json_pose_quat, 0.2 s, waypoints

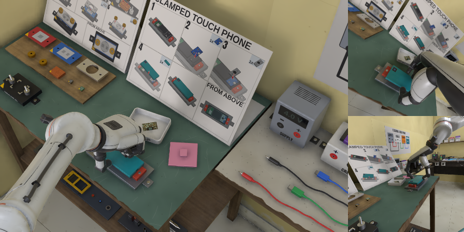R 479 311 38, 0 0 -100, 98 20 0, 35, tips 21 27 163, 21 106 165, 9 62 106, -14 57 94, -30 55 84. Camera 179 -301 1050, 39 48 -78, 78 -63 0
{"arm": {"position": [0.479, 0.311, 0.038], "rotation": [0.002, -0.634, -0.774, 0.001], "gripper": 0.035, "thumb": [0.021, 0.027, 0.163], "index": [0.021, 0.106, 0.165], "middle": [0.009, 0.062, 0.106], "ring": [-0.014, 0.057, 0.094], "little": [-0.030, 0.055, 0.084]}}

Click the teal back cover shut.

{"arm": {"position": [0.478, 0.312, 0.037], "rotation": [0.003, -0.634, -0.774, -0.001], "thumb": [0.020, 0.028, 0.163]}}
